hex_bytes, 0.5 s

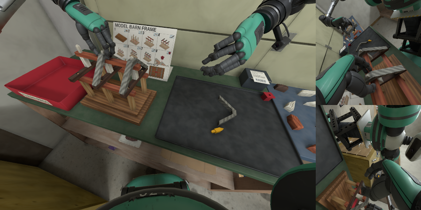R 147 169 287, -72 64 24, -26 7 -96, 29, tips 15 25 124, 24 69 125, 7 69 126, -10 40 66, -21 39 59. L -202 186 391, 3 100 2, -94 3 34, 37, tips 15 -21 124, 23 -73 126, 6 -73 125, -10 -40 67, -22 -39 59. Base. Camera 447, 1 78 62, 100 -1 0

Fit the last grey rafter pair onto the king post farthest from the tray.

92E6F56FE89C9BA9DCB298008008008008008008008008008008008008008008008118346C58197F67AB9EB800800800800800800800800800800800800800800800800800800
